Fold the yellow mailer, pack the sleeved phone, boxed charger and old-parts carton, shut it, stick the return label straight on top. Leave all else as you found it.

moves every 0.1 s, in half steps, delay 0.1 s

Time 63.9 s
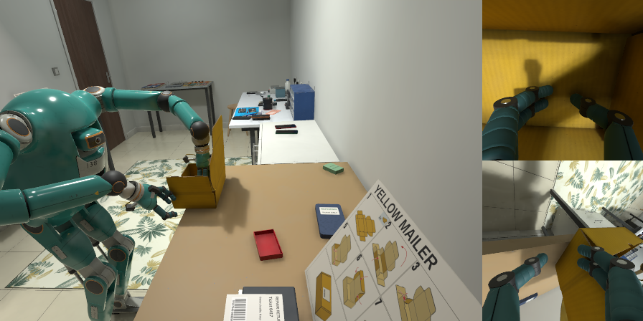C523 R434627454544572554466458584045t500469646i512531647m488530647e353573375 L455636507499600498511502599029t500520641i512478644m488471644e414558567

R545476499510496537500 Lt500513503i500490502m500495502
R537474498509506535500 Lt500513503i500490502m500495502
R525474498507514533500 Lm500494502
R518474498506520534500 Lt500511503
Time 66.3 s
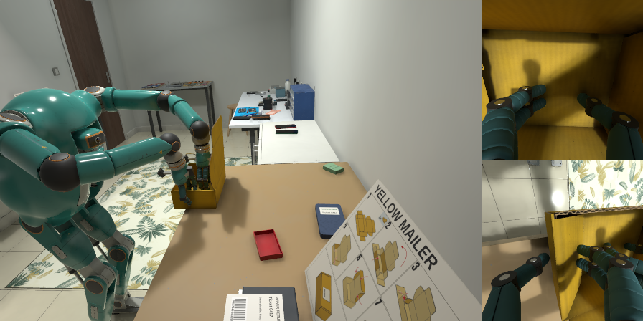C523 R446629471511597523510476597042t500470646i512530647m488529647e390567403 L455636507499600499511501599047t500531644i512467646m488467646e414558567

R503526501468500506500t500506500
R503516498481502503500t500513499m500498499
R503508493t500512500
R502504492497500499500t500510500i500498499
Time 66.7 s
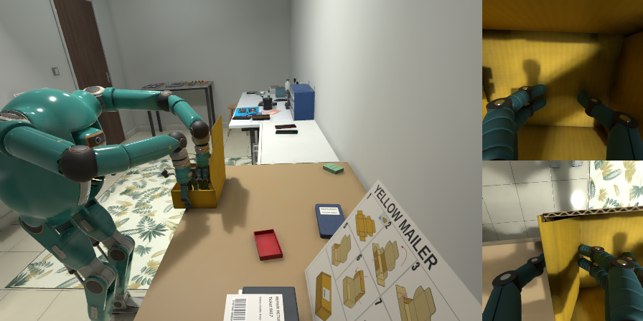C523 R446633470507600503511496599039t500475646i512531647m488531648e395566412 L455636507499600499511501599047t500531644i512467646m488467646e414558567

R502504492t500504498i500491498m500491498
R501502494498500501500t500513493i500481495m500481495
R501502494t500522486i500473491m500473491
R503502493498500501500t500521488i500478493m500478493
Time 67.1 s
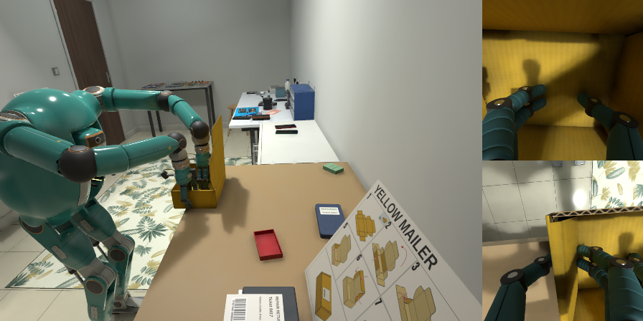C523 R446634469507600501511498599025t500485644i512527646m488527646e395566412 L455636507499600499511501599047t500531644i512467646m488467646e414558567

R502500492t500523488i500477493m500477493
R502500492497500499500i500480494
R501498494t500520489
R502496499498500501500t500518490i500486495m500485495
